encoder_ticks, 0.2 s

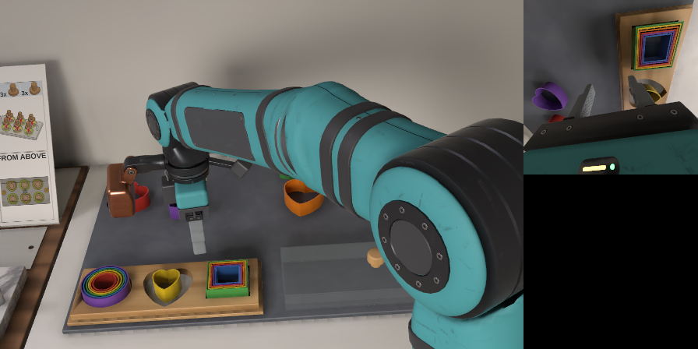R joints -23 6 105 0 70 -67, 645 249 69, -1 0 -100, -100 0 1, 60. Camera -168 233 734, 82 -10 -57, -16 -99 -6
1786,2114,3241,2050,2839,1288,60

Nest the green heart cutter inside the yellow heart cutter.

1863,2155,3190,2048,2845,1257,60
